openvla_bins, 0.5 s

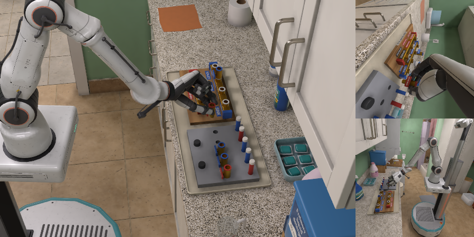R 113 -42 1787, 81 49 33, 14 -69 71, 17, tips 22 47 176, 34 86 177, 9 85 178, -14 58 82, -30 58 75. Camera 1352, 0 -71 -71

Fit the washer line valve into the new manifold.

107 57 177 129 126 134 5 128 128 128 128 128 128 128 128 128 128 130 126 127 129 127
